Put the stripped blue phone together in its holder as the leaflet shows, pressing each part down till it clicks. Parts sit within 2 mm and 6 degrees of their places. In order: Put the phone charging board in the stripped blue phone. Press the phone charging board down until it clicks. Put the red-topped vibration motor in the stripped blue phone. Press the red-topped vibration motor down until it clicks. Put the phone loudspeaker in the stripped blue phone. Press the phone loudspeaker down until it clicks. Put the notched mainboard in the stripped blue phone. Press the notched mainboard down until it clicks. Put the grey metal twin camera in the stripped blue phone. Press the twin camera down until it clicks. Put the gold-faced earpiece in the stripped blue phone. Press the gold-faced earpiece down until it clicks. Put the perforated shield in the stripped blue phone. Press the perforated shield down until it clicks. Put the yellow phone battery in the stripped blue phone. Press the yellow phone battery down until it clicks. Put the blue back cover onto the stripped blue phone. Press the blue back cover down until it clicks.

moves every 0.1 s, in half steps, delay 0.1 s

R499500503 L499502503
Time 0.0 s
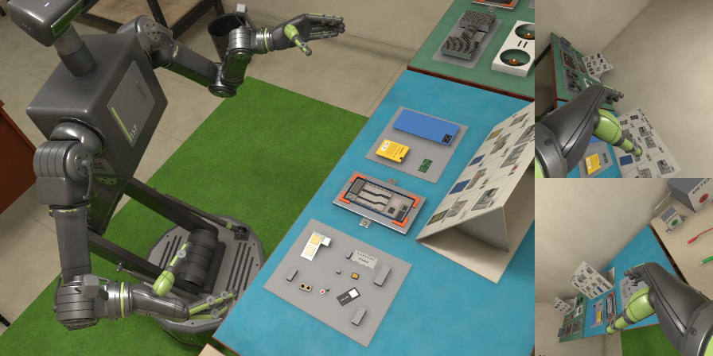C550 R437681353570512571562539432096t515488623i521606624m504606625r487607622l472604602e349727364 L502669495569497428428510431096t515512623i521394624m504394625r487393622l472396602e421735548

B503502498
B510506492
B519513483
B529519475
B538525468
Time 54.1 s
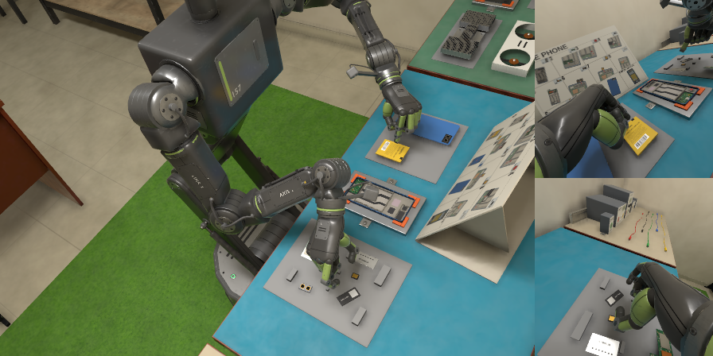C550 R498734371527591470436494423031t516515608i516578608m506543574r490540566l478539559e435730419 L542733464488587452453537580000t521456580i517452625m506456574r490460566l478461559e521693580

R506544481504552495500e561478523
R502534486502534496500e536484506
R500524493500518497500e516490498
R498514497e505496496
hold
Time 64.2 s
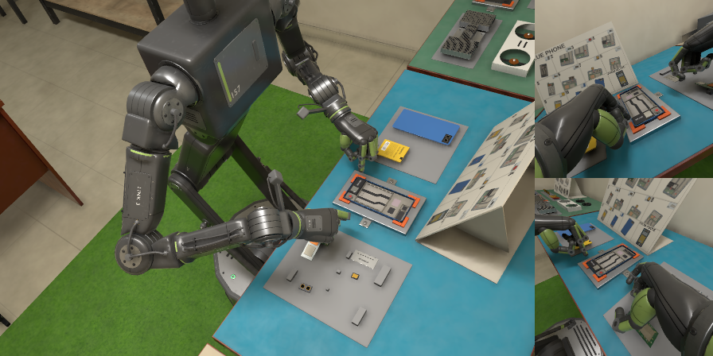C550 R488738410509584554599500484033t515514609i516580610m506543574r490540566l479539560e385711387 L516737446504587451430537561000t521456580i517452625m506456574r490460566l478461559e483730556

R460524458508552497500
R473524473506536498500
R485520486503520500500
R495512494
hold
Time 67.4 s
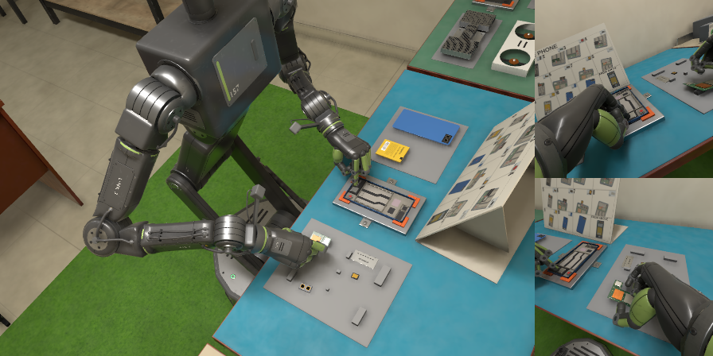C550 R479743400533580550584500446021t517522606i517572608m506543574r491540566l479539559e368710398 L511742439505586449430540560000t521456580i517450625m506456574r490460566l478461559e477733551

L508490504i500505498
L516482518
L523480532i499500500
L523488535i500498501
L521492529
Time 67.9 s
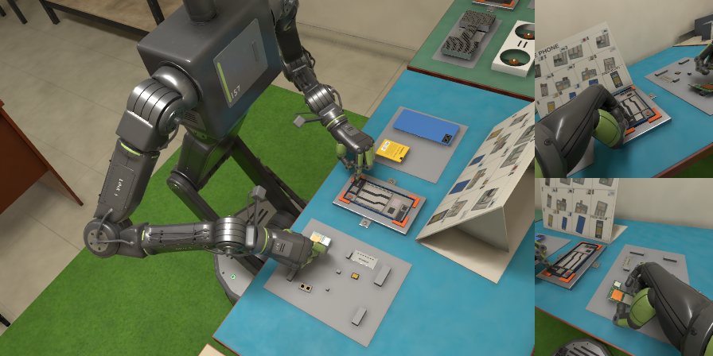C550 R479743400533580550584500446021t517522606i517572608m506543574r491540566l479539559e368710398 L514739442504587451430538561000t521456580i518455623m506456574r490460566l478461559e481732553

Li500498501
L504500505i500499500
hold
hold
R503506500498502501500 L513498505i499498501
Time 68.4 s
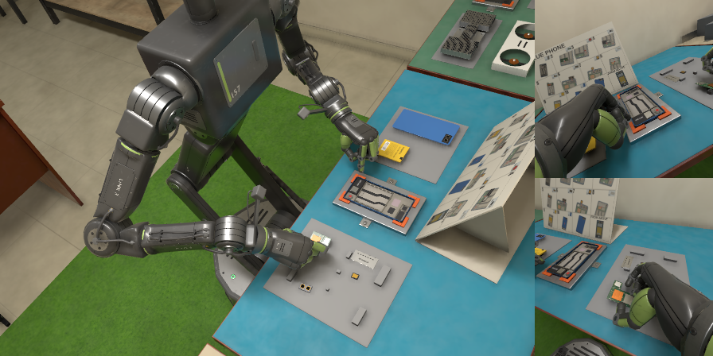C550 R480743400533580550584500446021t517522606i517572608m506543574r491540566l479539559e368710398 L516737446504587451430538561000t521456580i518454624m506456574r490460566l478461559e483730556

R506512501 L530494511500502500500i499498501
R507518503498500501500 L551490520500506500500
R510522503498500501500 L567486528500508500500
R507520503 L581486533500508500500e591450545
R503518500 L583492534500508500500
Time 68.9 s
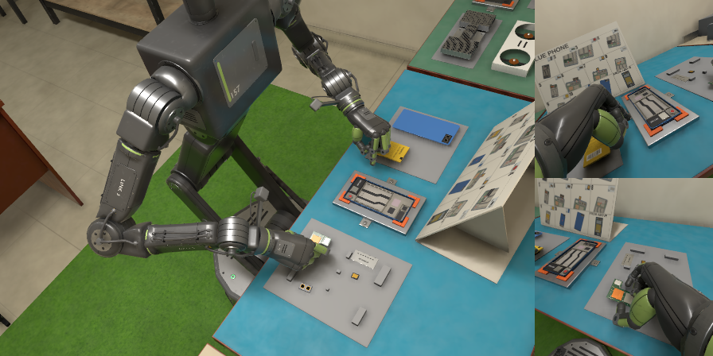C550 R481746400532581549584500445021t517522606i517572608m506543574r491540566l479539559e369712399 L526735450502587451432538563000t521456580i517453624m506456574r490460566l478461559e494726561

R500514500 L582498532500508500500
R500510500 L575502530500508500500
L556504524500506500500
L536506516500504500500
L517506507
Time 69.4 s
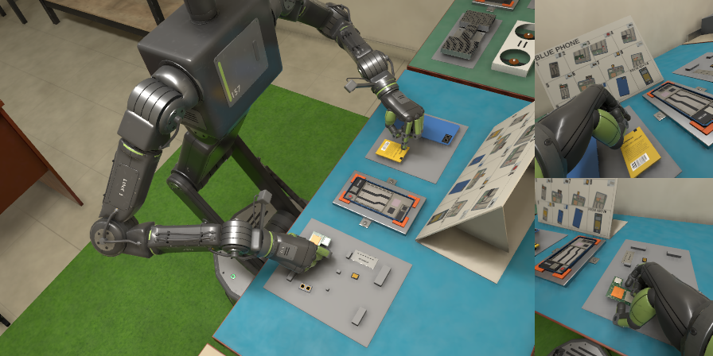C550 R481749400532581549583500445021t517522606i517572608m506543574r491540566l479539559e369713400 L546733458499587451437537568000t521456580i517453624m506456574r490460566l478461559e512711571

hold
L498502501
hold
hold
hold
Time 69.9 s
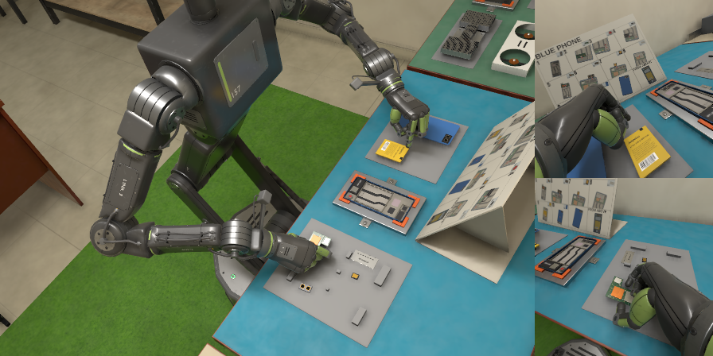C550 R481749400532581549583500445021t517522606i517572608m506543574r491540566l479539559e369713400 L548734459498587451438537569000t521456580i517453624m506456574r490460566l478461559e514709572

R497502500 L497502500
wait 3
Rt500505500i500495500
hold
Ri501495500
Rt501502500i501495500
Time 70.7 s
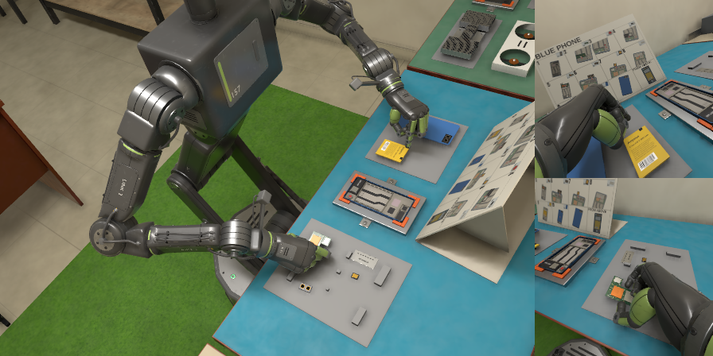C550 R481749400532581549583500445016t517525607i517568608m506543574r491540566l479539559e369713400 L548734459498587451437537569000t521456580i517453624m506456574r490460566l478461559e514709572

Rt500498500i500499500
Rt500500499i500497499m500500498r500500499l500500499
Rt500502498i500497498m500500497r500500497l501500497
Rt500504498i501495498m500500497
Rt500504499m500500497r500500497
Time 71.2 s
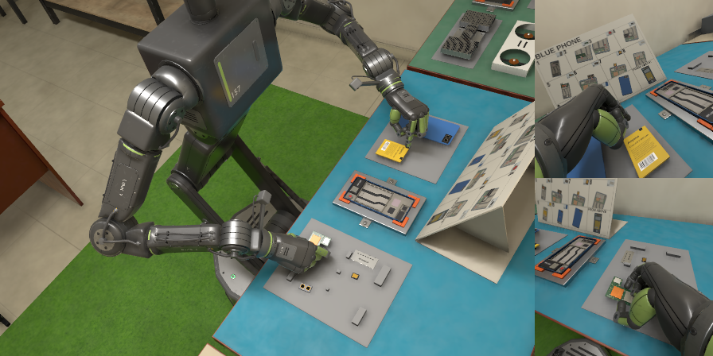C550 R481749400532581549583500445015t517525606i517566608m506543572r491540564l479539558e369713400 L548734459498587451437537569000t521456580i517453624m506456574r490460566l478461559e514709572

Rt500503499i501495498m500500497r500500497l500500498
Rt500501500i501496499m500500497l500500498
Rt500501499m500500497r499501498l500501498
hold
hold
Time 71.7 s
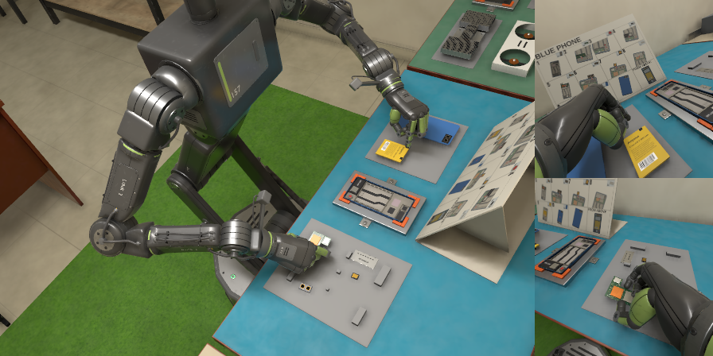C550 R481749400532581549583500445015t517526607i518566608m506544568r490540560l479540555e369713400 L548734459498587451437537569000t521456580i517453624m506456574r490460566l478461559e514709572

R500498500
R500490500
R501482502
R509474506497500500500
R527470513497500502500
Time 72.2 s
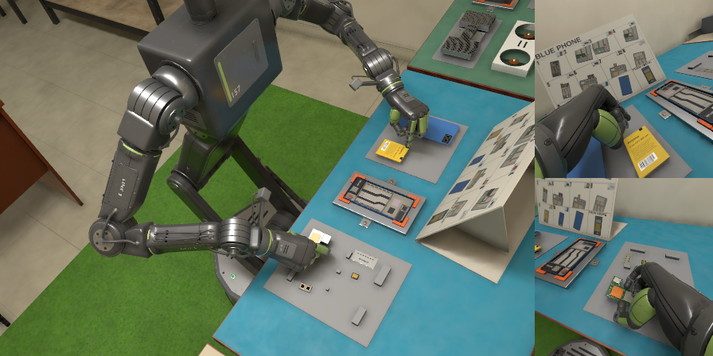C550 R481746400532581549583500445015t517525607i518566608m506544567r490541560l479540554e369712399 L548734459498587451437537569000t521456580i517453624m506456574r490460566l478461559e514709572

R554472523495502504500
R579476534492502506500 L500502500
R596482542490502507500
R604490541490502507500
R605498543490502507500
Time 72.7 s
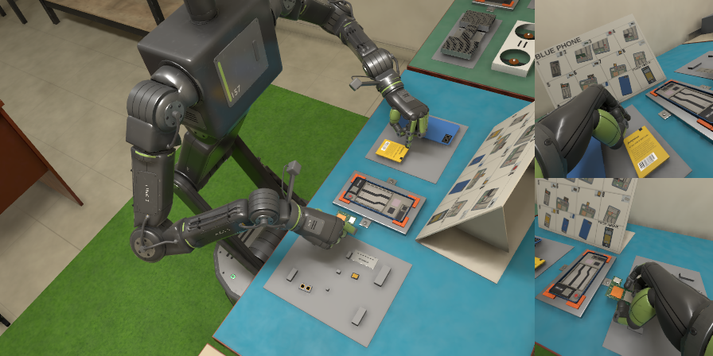C550 R500739408529586543583500444015t517525607i518566608m506544567r490541560l479540554e389723399 L548734459498587451437537569000t521456580i517453624m506456574r490460566l478461559e514709572

R605504547490502507500
R599512545490504507500
R592518539492502506500t500502499i500496498m500500501r500501500
R575520532492502503500
R548516522494502502500t500503499i501495498m500501499r500501499e551494513
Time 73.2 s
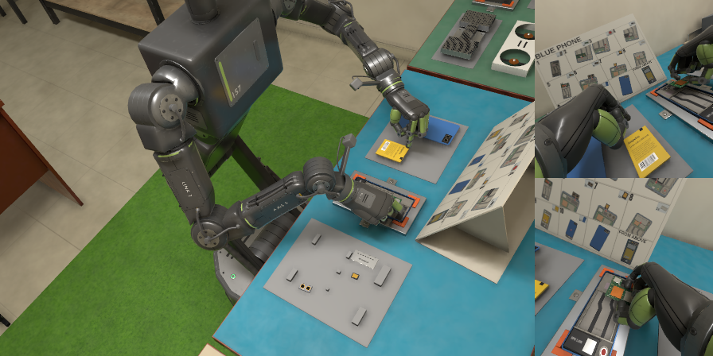C550 R527741419523591535582501443015t517526607i518566608m506543568r490541560l479540554e423729407 L548734459498587451437537569000t521456580i517453624m506456574r490460566l478461559e514709572

R524512512i501495498m500501498r500501498l500501499e528492497
hold
Rt499502498i500496498
Rr500500501
Rm500500501r500500501
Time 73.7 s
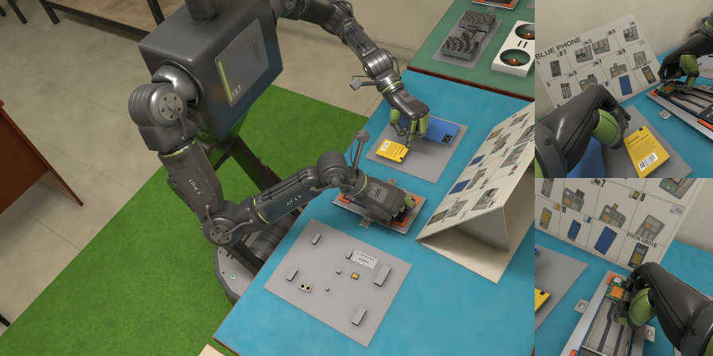C550 R532743422523592533581500442015t517526607i517566608m506544566r490542558l478541553e430728408 L548734459498587451437537569000t521456580i517453624m506456574r490460566l478461559e513709572

Rt500501499l501499501
Rm500499502
Rr500500501
R496500498l500500501
hold
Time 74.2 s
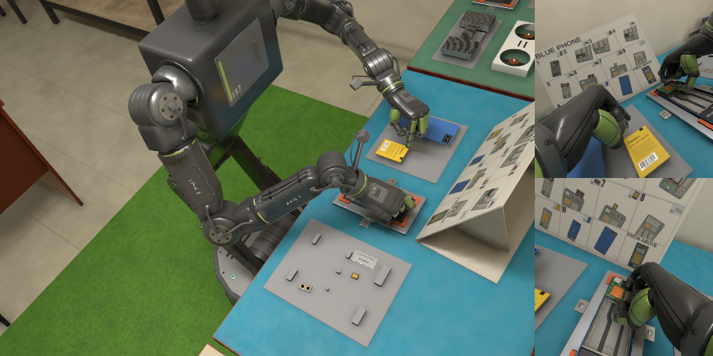C550 R532743422523591533581500442015t517525607i517566608m506544568r490542560l479540554e429728408 L548734459498587451437537569000t521456580i517453624m506456574r490460566l478461559e514709572

hold
hold
R498504501496498501500
R500508500491498504500
R500510500488498504500
R500512500488498504500
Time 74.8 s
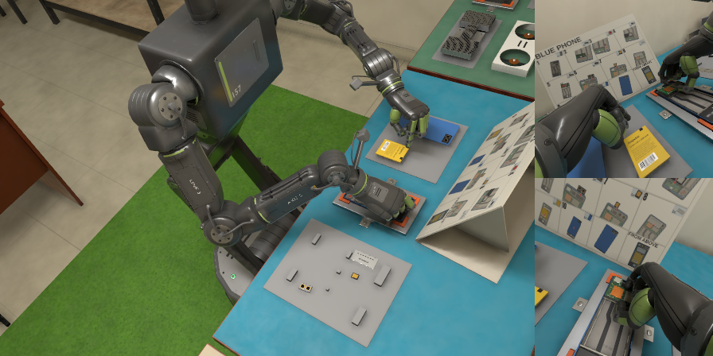C550 R532744421521593529582499443015t517525607i517566608m506543568r490542560l478540555e430728408 L548734459498587451437537569000t521456580i517453624m506456574r490460566l478461559e514709572

R498512501
R500508500
hold
R497502500
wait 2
Ri500498499
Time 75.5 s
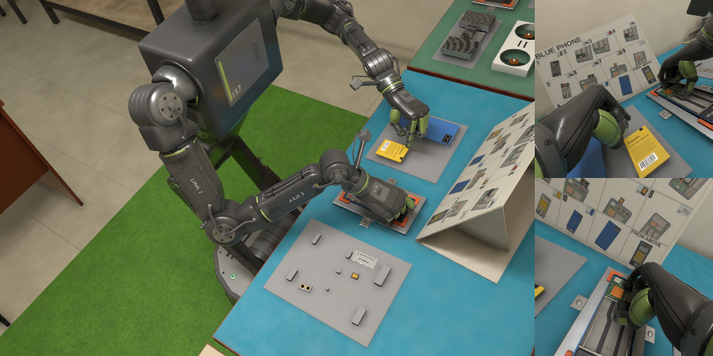C550 R533746422520595525582498443015t517525607i517566608m506543568r490542560l478540555e431727408 L548734459498587451437537569000t521456580i517453624m506456574r490460566l478461559e514709572

Rt499500500i500499500
Rt500498500i500502500
Rt500496500i500504500
hold
Rt500499500m500500502r500500502l500500501
Rm500500504l500499503
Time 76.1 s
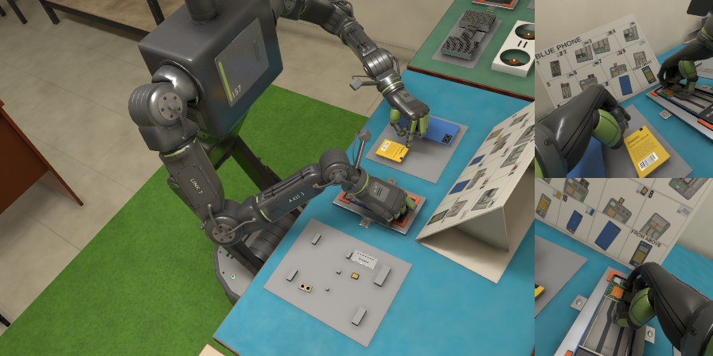C550 R533746422520595525582498443019t517522607i517570608m506543568r490542560l478540555e431727408 L548734459498587451437537569000t521456580i517453624m506456574r490460566l478461559e514709572

Rm500500505
Rm500500504r500500502l501499503
hold
R497500500r500500502
R497496500m500500501l500500501e505492487
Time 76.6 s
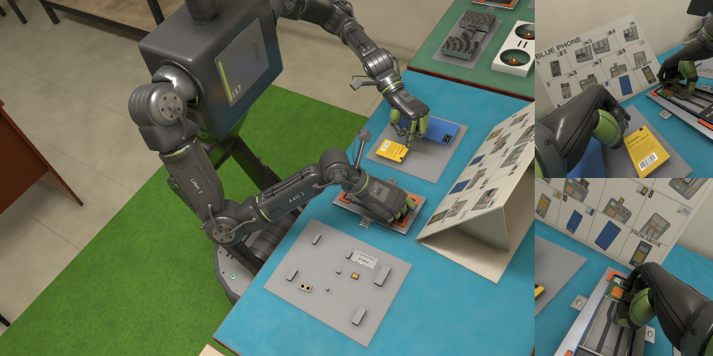C550 R533746422520595525582498443019t517523607i517570608m506543574r490542564l479539559e431727408 L548734459498587451437537569000t521456580i517453624m506456574r490460566l478461559e514709572

R496488498r500499501e506490481 L493500490
R494480495500502500500r500499501e506492488 L489498474500498500500
R479476485500512500500e496498495 L481500450500494500500
R462472471502526499500r500499501 L470502423500490500500
R438476456502538499500 L461506405500490500500
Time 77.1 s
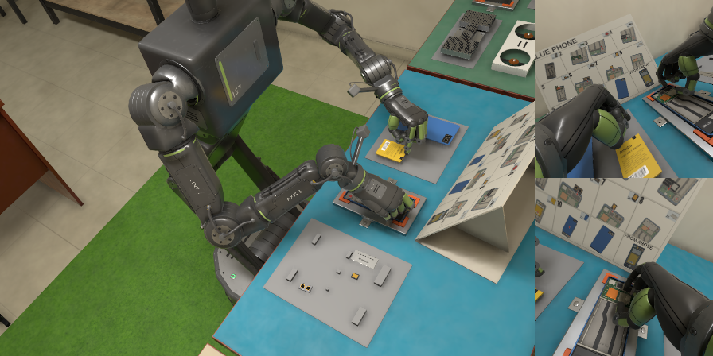C550 R530741419521595524579498438019t517523607i517570608m506543574r490541565l479539559e431726406 L546734451500587451435537567000t521456580i517453624m506456574r490460566l478461559e512715566

R422482443503550498500 L459514402499490498500
R416486437503556498500 L465518417499490498500
R413490434502560499500 L475518441
R414494436500560497500e454510511 L487512468500496500500
R416500437500558497500e454508511
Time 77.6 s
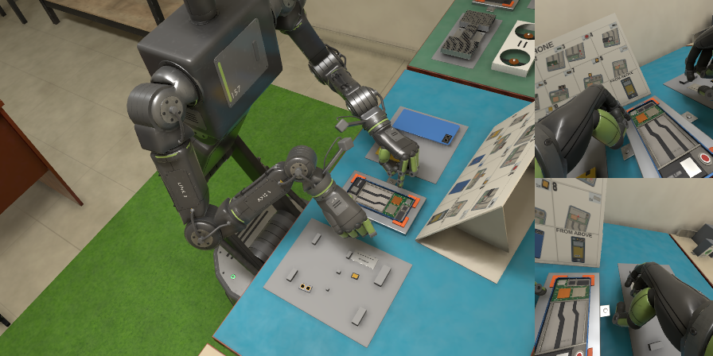C550 R510736402533593513540499408019t517523607i517570608m506543574r490540566l479539559e418730409 L538737430503587451431537562000t521456580i517453624m506456574r490460566l478461559e503730541

R414504436500558497500e459506515
R412508435500560497500e461506518 L500502503
R414514436500560497500e465506520
R417520436500560497500e470504519
R425524443500554497500e471504518
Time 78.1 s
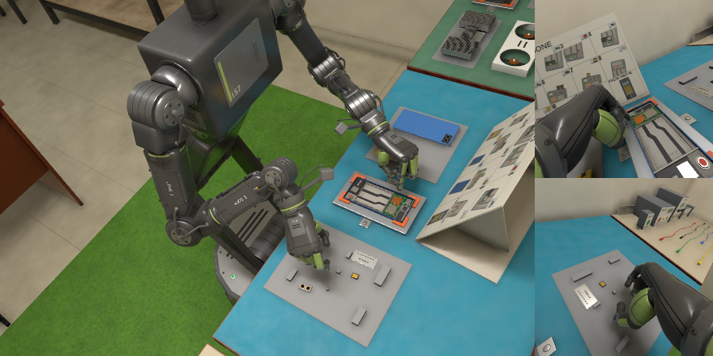C550 R487738384539592495487500401019t517523607i517570608m506543574r490540566l479539559e405732413 L537738429504587451430537561000t521456580i517453624m506456574r490460566l478461559e502730539

R437530454499544498500e476502518
R458532469499530498500e483502514
R477526485500516500500
R489518495
R497508500498502501500
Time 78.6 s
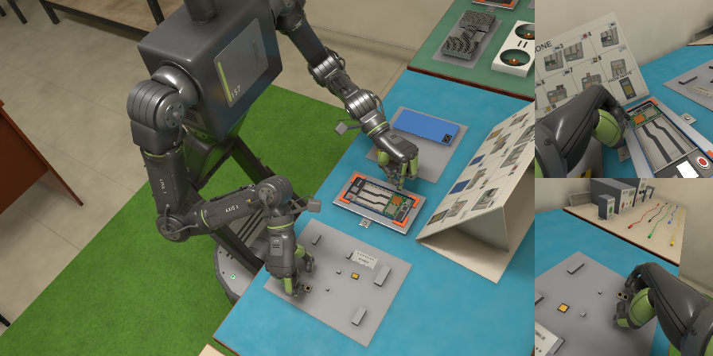C550 R475744375537591484458500409019t517523607i517570608m506543574r490540566l479539559e399732418 L537738429504587451430537561000t521456580i517453624m506456574r490460566l478461559e502730539

hold
hold
hold
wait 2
R502502503
hold
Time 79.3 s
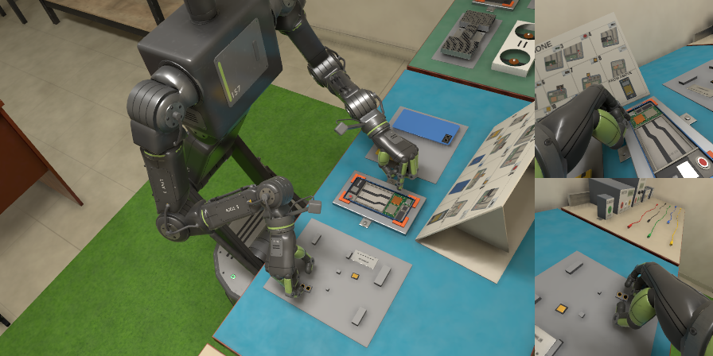C550 R475745374536592483458500409019t517523607i517570608m506543574r490540566l479539559e399733418 L537738429504587451430537561000t521456580i517453624m506456574r490460566l478461559e502730539

hold
hold
Rt500505500i500495500 L494504492
L488508484
Rt500505500 L481510474
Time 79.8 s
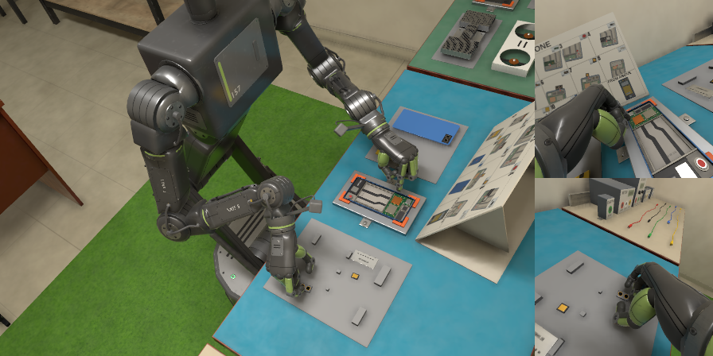C550 R476745375536592483458500409016t517525607i517568608m506543574r490540566l479539559e399733418 L537738428503587451430537561000t521456580i517453624m506456574r490460566l478461559e502730538

Rt500506498i501494497m500500499r500500499l500500499 L477514472500500497500
Rt500501500i500500499m500501500r499500500l501500500 L481516477
Rt500503498i501494497m500500499r500500499l500500499 L488518487
Rt500498500i499502501m500500501r500500501l500500501 L494518495
Rt500499500 L496520501
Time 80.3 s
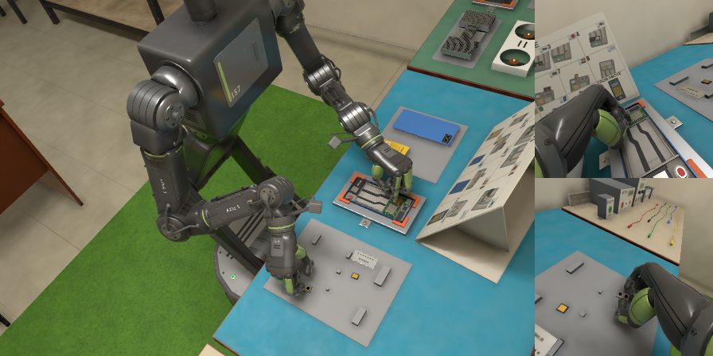C550 R476745375536592483458500409008t517530606i518562606m506544574r490540565l479539559e399733418 L533742422504587451430538561000t521456580i517453624m506456574r490460566l478461559e498732532

Rt500498501 L495524504
L497534502i500499500
L497538502i500499500
L497542502i500498501
Li500499500
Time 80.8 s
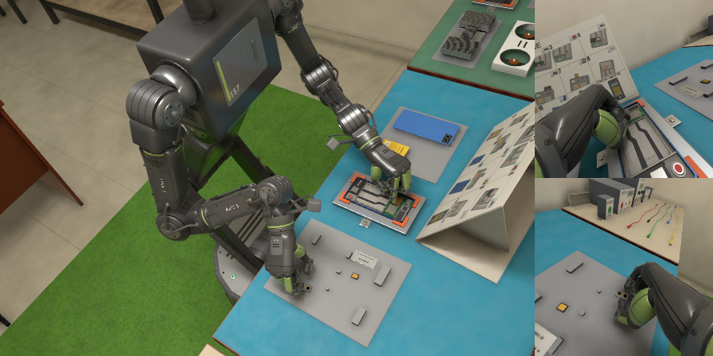C550 R475745375537591483458500409011t517529606i517565607m506543575r490540566l478539560e399733418 L532742422506586449431541560000t521456580i517452624m506456574r490460566l478461559e496733533

hold
hold
L500538500
L500530500e509498499
L500522500
L503506500i499500500
